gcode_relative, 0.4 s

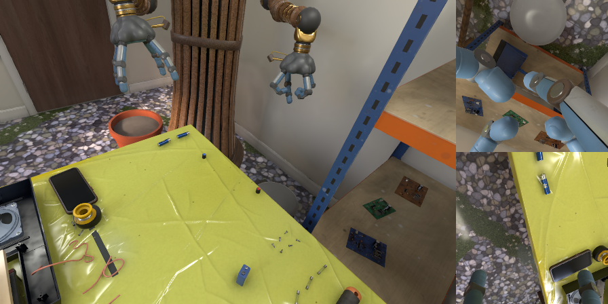R 514 -95 971, 19 26 -95, 97 -20 14, 195, tips 0 -110 179, 109 0 179, 0 109 179, -109 0 179. L 338 423 880, 18 2 -98, -87 -46 -17, 15, tips 0 0 179, 34 0 132, 0 -34 132, -34 0 132. Camera 1251 230 1331, -76 -2 -65, -11 99 10

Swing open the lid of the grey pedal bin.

T1 G91 G1 X19.6 Y-87.7 Z0.5 A-0.2 B-0.2 C-11.2 S195.4
T2 G91 G1 X-33.6 Y-25.4 Z-72.6 A3.5 B-3.6 C1.5 S14.5
